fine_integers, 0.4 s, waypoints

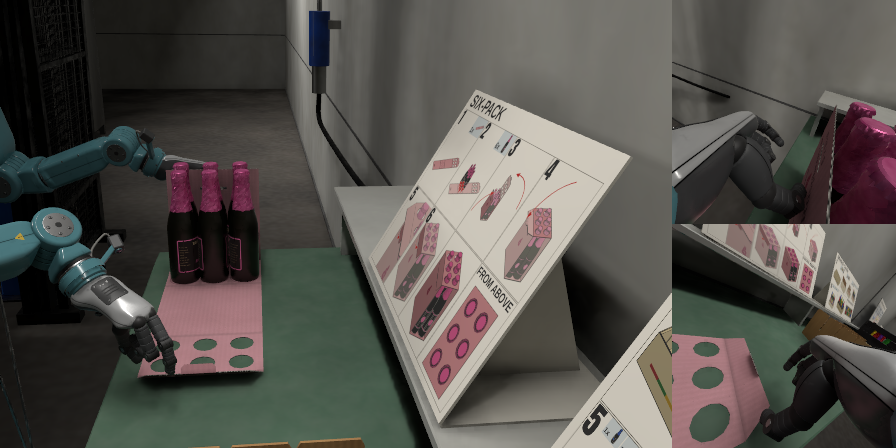R 491 -321 52, 28 -1 -96, 65 -74 20, 44, tips 15 6 120, 16 87 122, 6 43 74. L 554 203 129, 55 -57 -61, -72 -70 0, 42, tips 15 -8 118, 15 -87 121, 6 -43 74. Base. Camera 637 -1151 540, 12 94 -33, 99 -13 2
49051,-32103,5179,27999,10917,4038,4377,1455,641,12029,1555,8688,12234,611,4349,7436,55408,20328,12857,23473,-9913,11498,4197,1483,-813,11777,1536,-8706,12119,650,-4314,7419,0,0,0

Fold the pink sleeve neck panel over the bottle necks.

48922,-35294,4895,27819,12128,8111,4437,1430,604,12014,1563,8768,12135,611,4356,7399,55434,20256,12860,23486,-9886,11493,4504,1604,-547,11730,1563,-8686,12059,674,-4313,7466,4,-1,-1
